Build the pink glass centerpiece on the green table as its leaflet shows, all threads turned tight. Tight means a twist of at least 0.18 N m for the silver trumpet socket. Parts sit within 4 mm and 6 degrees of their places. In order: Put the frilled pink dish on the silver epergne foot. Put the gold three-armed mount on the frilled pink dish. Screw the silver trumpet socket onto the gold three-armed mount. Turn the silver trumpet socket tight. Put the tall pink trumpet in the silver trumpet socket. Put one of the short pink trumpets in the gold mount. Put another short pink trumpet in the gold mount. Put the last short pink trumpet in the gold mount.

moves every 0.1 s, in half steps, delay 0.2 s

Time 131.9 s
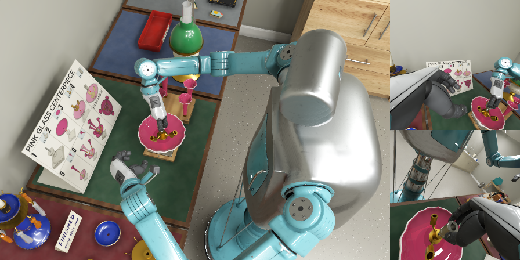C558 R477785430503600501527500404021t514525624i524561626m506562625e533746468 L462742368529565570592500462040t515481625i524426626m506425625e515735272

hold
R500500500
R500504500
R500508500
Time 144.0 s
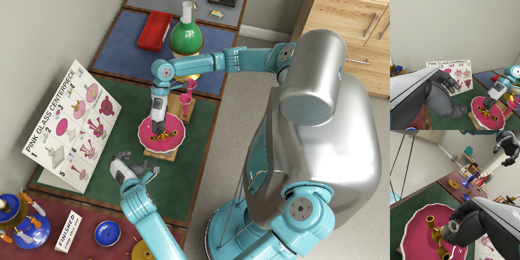C558 R477791430503600499482500402028t515524624i524567626m506567625e543749477 L461742368529565570592500462040t515481625i524426626m506425625e515735272

R501498498500416500500t500501500i500493500m500495500
R500498500500442500500
R500500500502488501500i500493500m500494500
R500502500502532501500i499499499m500494500
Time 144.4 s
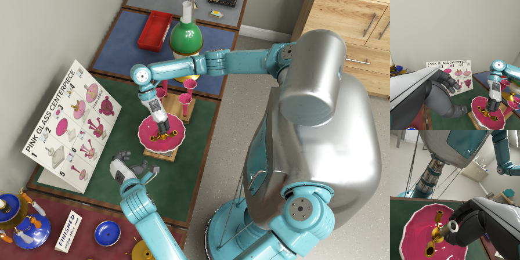C558 R477790429503600500550499414025t515525625i524565626m506565626e527741466 L461742368529565570592500462040t515481625i524426626m506425625e515735272

R501502502502568501500t500505499i499496498m500499499
R499502502500590500500t501510498i499495498m500498498
R499502502500600500500t502513497i499493498m500497497
R501502502500602500500
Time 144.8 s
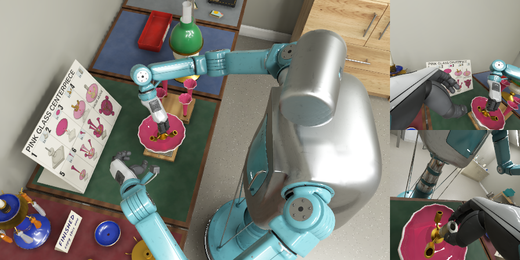C558 R477790429503600501537500407023t515524625i524563626m506561626e530743468 L462742368529565570592500462040t515481625i524426626m506425625e515735272

R501502502500602500500m500495498
R502502501500602500500
R502502501500602500500
R504500499498602501500
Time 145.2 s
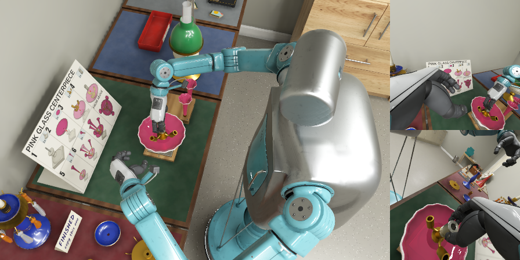C558 R477790430503600499466500406022t514526624i524562626m507563625e546750478 L461742368529565570592500462040t515481625i524426626m506425625e515735272

R504500499499602502500e546542478
R502502499500602500500t504510498
R503502497500602500500
R503500497499602502500
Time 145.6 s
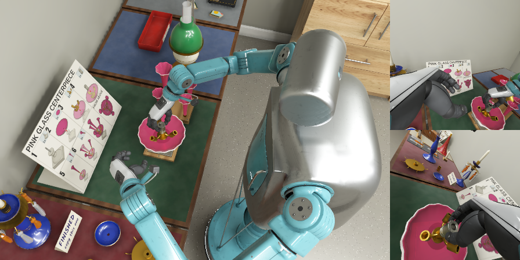C558 R477790430502600497416500445021t514526624i524563626m507563625e558756479 L461742368529565570592500462040t515481625i524426626m506425625e515735272

R503500497499604502500
R503500497500604500500
R504502495501602498500
R502500494502598501500
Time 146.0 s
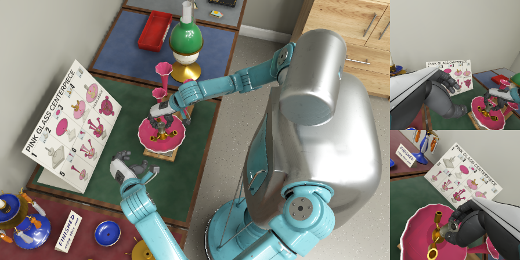C558 R477790430499600497403499525022t514526624i524563626m507563625e559767464 L461742368529565570592500462040t515481625i524426626m506425625e515735272

R502500494502582501500t505510498i498493498m499494498
R502500494500560500500e470498446
R502500494500532500500
hold
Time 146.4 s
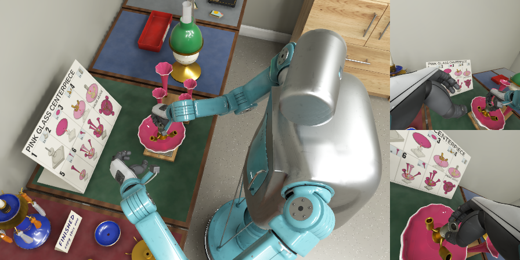C558 R477791430497600498436499577022t514526624i524563626m507563625e552770444 L462742368529565570592500462040t515481625i524426626m506425625e515735272

R500500494501502498500
hold
hold
R500500500500500500500
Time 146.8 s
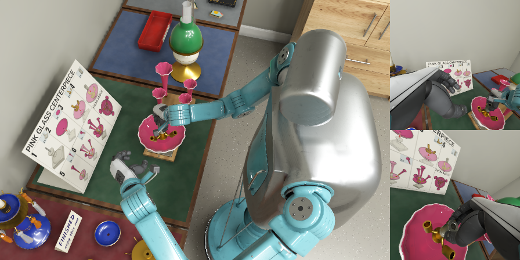C558 R477791430497600499454499589021t516527624i524563626m506563625e550770441 L462742368529565570592500462040t515481625i524426626m506425625e515735272

hold
Rt502510498i499492498m500495498
R499500498
R500500500
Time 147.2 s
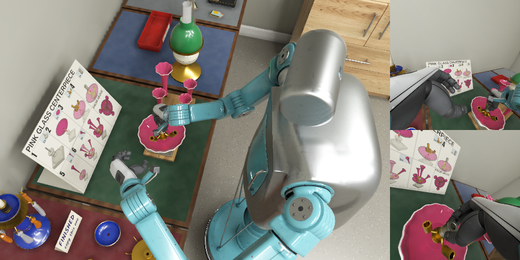C558 R477791430497600499454499589021t517526624i524563626m506562625e550770441 L462742368529565570592500462040t515481625i524426626m506425625e515735272

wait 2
Rt500510498
Rm500496498
R499500498500494500500t500505499i499497499m500498499
R500500494500486500500t501500500i500501500m500501500
R500500494500460500500t500499500
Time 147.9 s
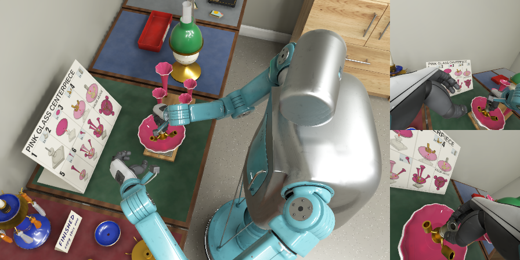C558 R477791431497600499453499588021t516526624i524563626m506562625e550770441 L461742368529565570592500462040t515481625i524426626m506425625e515735272

R499502496500424500500t500498500i500501500m500501500
R499500498498402499500t500497500i500501500m500501500e541492595
R501500498498396499500t500496500i500503500m500502500
R501500498498396499500t500499500m500501499
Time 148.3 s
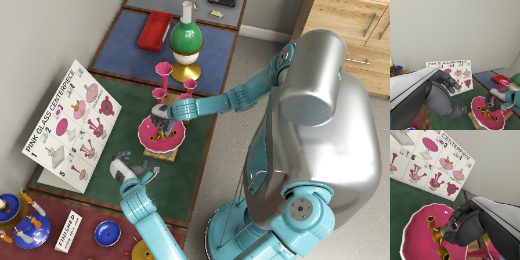C558 R477791430498600499429499571025t516525624i524565626m506565626e554770448 L461742368529565570592500462040t515481625i524426626m506425625e515735272

R500500500500396500500t500501500
R499500502498396499500
R499500502498396499500
R499500502498396499500
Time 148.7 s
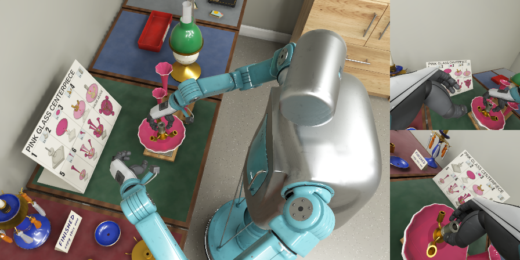C558 R477791429500600498400500492029t516523624i524568626m506567625e560764469 L461742368529565570592500462040t515481625i524426626m506425625e515735272

R499500502498398499500
R497500503498398499500
R498500501498396499500
R498498499498394499500
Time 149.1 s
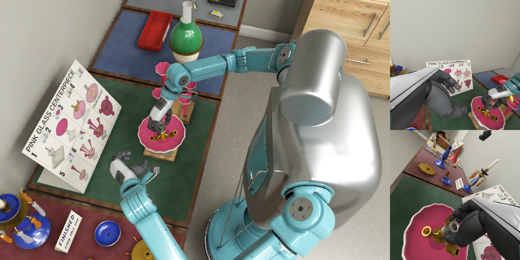C558 R477791430502600498433500426028t517524624i524568626m506567625e555753481 L462742368529565570592500462040t515481625i524426626m506425625e515735272

R499498498500394500500i500502499m500502500
R501498498500396500500t499500500
R501500498500396500500t499501500i500498499m501501500
R500500500500408500500t499505500i500495500m501496501
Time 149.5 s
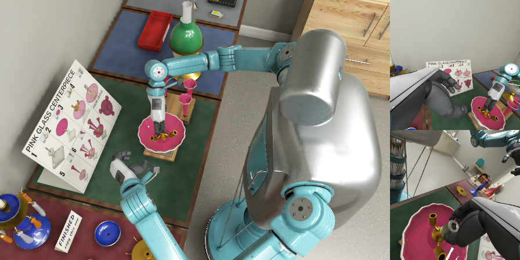C558 R477791430503600500494500400028t517524624i524568626m506567625e540747476 L461742368529565570592500462040t515481625i524426626m506425625e515735272

R500498500500430500500
R500500500502470501500t499500500i500496500m500496500
R501500498502514501500i500495500m500494500
R500502500502554501500t499505499i499498500m500498499
